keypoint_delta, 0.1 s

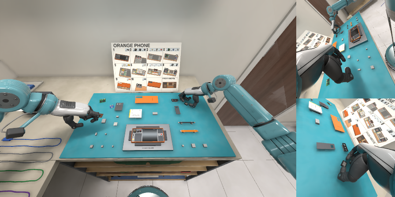R 227 457 399, -6 100 -7, -72 1 70, 17, tips 17 25 106, 17 69 108, 6 43 74. L -246 371 215, 0 100 0, -90 0 -43, 14, tips 17 -27 107, 17 -67 108, 6 -43 74. Base. Head 0 46. Camera 467, 0 72 70, 100 0 0

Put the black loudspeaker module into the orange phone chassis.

R500507500503500497497500503t500500500i500500500m500500500 L500500500504500502496500498t500500500i500500500m500500500
